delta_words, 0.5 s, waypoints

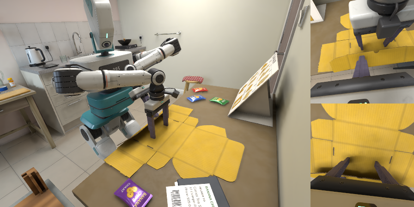R -10 436 583, 0 100 0, -58 0 -81, 100. L -28 406 669, 46 83 -33, -59 0 -81, 0. Camera 451, -3 45 89, 100 7 0

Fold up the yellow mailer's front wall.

R left 1 down 4 tipleft 1 open 1 L left 1 up 26 away 24 tipnear 1 tipleft 3
